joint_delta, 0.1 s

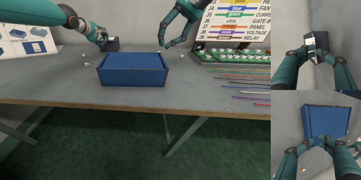R joints 93 56 -83 81 117 -60 -52, 551 -110 931, 1 46 -89, 2 89 46, 8, tips 0 -13 145, 12 12 146, -12 12 147. L joints 75 37 -63 49 55 -19 23, 797 183 884, 83 -26 -50, -48 15 -87, 1, tips 0 9 143, 12 -9 145, -12 -9 145. Torso joints 468. Base. Head 0 42. Camera 191 0 1024, 74 0 -67, 0 -100 0

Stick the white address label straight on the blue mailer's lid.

R500501500501500500501501t500499500i500500500m500501500 L500503502506496496503499t500481489i500517492m500516493 B500500500 E500500
